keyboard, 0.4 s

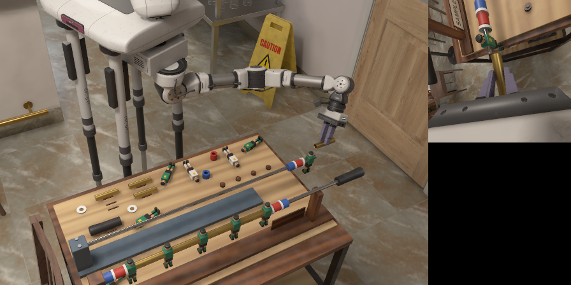R 472 1216 1350, -24 84 -48, -45 34 83, 20. Base. Camera 1371, 3 68 74, 100 -4 0

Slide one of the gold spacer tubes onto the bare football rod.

> d7 f17 s20 x20
